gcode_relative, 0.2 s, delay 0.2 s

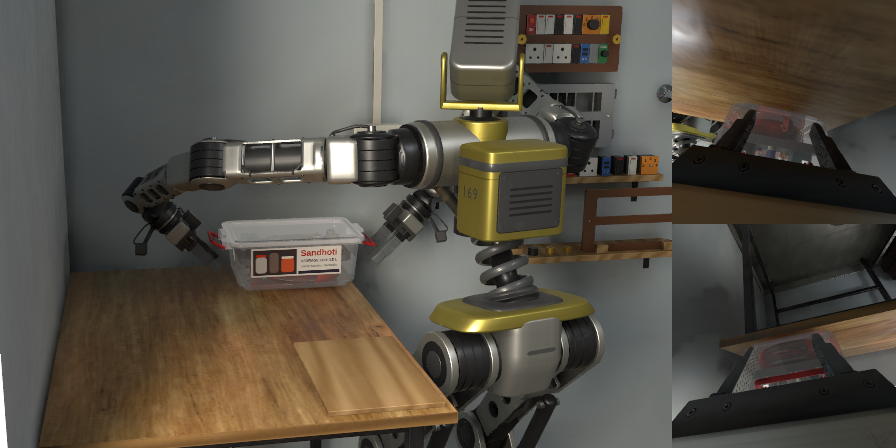R 362 51 48, 17 69 -71, -97 24 0, 75. L 447 394 49, -17 -69 -70, 97 -24 0, 75. Base. Camera -1464 1024 594, 88 -42 -23, -43 -90 1

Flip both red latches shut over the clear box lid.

T1 G91 G1 X-0.2 Y-0.5 Z13.8 A-4.1 B1.0 C-0.1 S75.0
T2 G91 G1 X0.0 Y0.7 Z14.2 A4.4 B-0.7 C-0.1 S75.0
